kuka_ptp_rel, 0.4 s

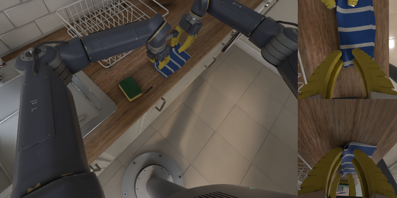R joints 77 16 -83 53 -116 104 -126, 712 -92 921, -19 24 -95, -78 -62 0, 27. L joints 71 25 -81 97 -140 90 -7, 622 22 920, 19 -24 -95, -78 -63 0, 27. Camera 176 185 1495, 40 -15 -91, -11 -99 11

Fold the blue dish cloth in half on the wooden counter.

R: PTP_REL {A1 2.27, A2 -2.62, A3 -0.72, A4 -4.67, A5 0.81, A6 1.79, A7 -2.53}
R: GRIP(26.1)
L: PTP_REL {A1 2.08, A2 0.67, A3 0.65, A4 -1.33, A5 2.30, A6 0.79, A7 -2.44}
L: GRIP(25.7)
